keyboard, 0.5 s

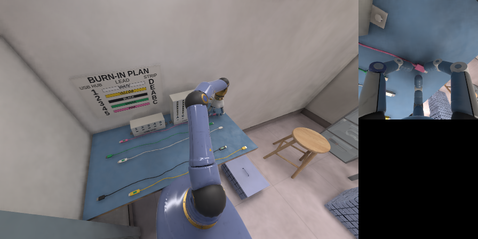R 264 627 647, 2 100 0, 94 -2 35, 26, tips 0 -21 133, 18 11 133, -18 11 133. Base. Camera 1419, 0 73 69, 100 0 0

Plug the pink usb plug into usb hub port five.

> a2 f7 x26 thumb 0 8 1 index -7 -5 0 middle 7 -5 0
